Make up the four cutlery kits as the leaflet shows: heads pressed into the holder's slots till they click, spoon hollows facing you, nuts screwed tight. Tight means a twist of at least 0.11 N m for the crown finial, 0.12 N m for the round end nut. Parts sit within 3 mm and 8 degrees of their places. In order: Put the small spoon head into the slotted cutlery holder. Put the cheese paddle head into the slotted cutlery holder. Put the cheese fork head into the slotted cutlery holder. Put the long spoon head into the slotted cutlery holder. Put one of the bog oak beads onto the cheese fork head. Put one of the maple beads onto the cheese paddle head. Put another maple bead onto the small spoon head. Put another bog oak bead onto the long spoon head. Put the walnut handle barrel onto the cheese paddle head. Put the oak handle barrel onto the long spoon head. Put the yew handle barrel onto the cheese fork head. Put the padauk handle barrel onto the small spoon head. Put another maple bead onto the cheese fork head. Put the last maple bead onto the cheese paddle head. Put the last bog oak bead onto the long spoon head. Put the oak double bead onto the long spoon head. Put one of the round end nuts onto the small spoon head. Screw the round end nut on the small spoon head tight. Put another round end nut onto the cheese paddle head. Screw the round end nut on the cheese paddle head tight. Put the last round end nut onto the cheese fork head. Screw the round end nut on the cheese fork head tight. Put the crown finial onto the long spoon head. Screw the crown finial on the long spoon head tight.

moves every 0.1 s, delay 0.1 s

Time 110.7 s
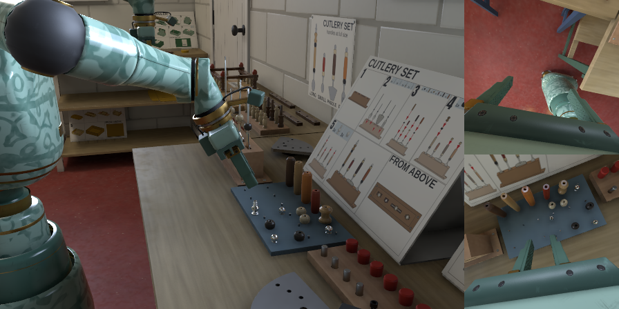C519 R508581451547588505509501400033e442508393 L434551606500600500523500403110e373485645

R516508460500502500500
R513508468
R509508477500502500500
R504508488
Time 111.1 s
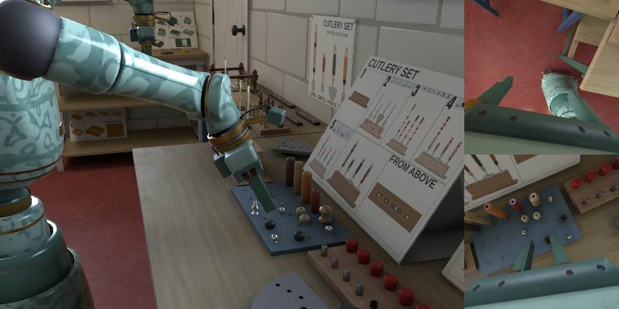C519 R515584435547588504507501400033e437508389 L434551606500600500523500403110e373485645

R501509496
R500506500
hold
hold
